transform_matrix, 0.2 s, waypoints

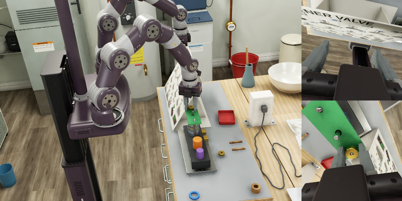R 422 -30 185, 0 0 -100, -92 39 0, 30. L 424 234 314, 0 0 -100, 0 -100 0, 94. Base. Camera 221 -1419 1131, 1 84 -54, 99 -7 -9
right matrix: -0.389 -0.921 0.004 0.422 -0.921 0.389 0.002 -0.030 -0.003 -0.003 -1.000 0.185; gripper: 0.030
left matrix: 1.000 -0.001 0.001 0.424 -0.001 -1.000 0.001 0.234 0.001 -0.001 -1.000 0.314; gripper: 0.094
base: 0.000 0.000 0.000

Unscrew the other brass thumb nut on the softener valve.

right matrix: -0.389 -0.921 0.004 0.422 -0.921 0.389 0.002 -0.030 -0.004 -0.003 -1.000 0.185; gripper: 0.022
left matrix: 1.000 0.000 -0.001 0.424 0.000 -1.000 0.000 0.234 -0.001 0.000 -1.000 0.314
